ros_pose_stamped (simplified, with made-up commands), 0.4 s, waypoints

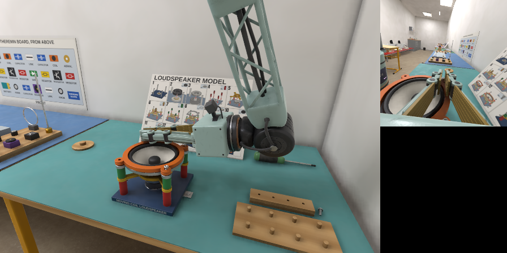R 593 -288 135, 7 98 -18, 100 -7 0, 9. Camera 95 -565 375, 89 27 -36, 30 -95 2
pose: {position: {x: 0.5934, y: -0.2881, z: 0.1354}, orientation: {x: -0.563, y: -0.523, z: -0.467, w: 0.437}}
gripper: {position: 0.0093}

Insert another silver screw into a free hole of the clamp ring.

pose: {position: {x: 0.5933, y: -0.2881, z: 0.1345}, orientation: {x: -0.565, y: -0.526, z: -0.466, w: 0.432}}
gripper: {position: 0.0216}
